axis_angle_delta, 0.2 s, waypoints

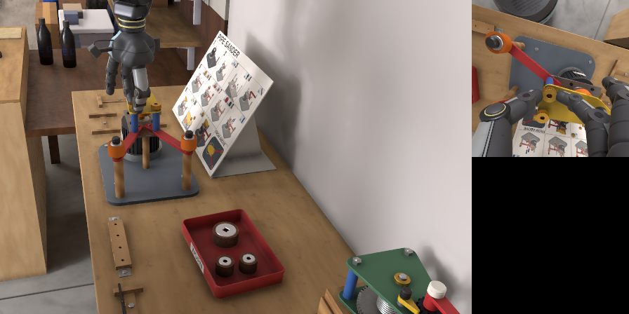R 624 -50 1046, 0 0 -100, 47 88 0, 19, tips 0 -24 175, 30 94 176, 0 18 177, -30 95 177. Camera -220 -833 1572, 75 43 -51, 53 -84 7

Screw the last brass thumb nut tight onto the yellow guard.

position: -0.4 0.1 -0.1; rotation: 0.00 0.00 -1.00 24.0; gripper: 0.4; thumb: 0.0 1.7 -0.6; index: 0.0 0.0 0.0; middle: 0.0 -2.5 -1.1; ring: 0.0 0.0 0.0
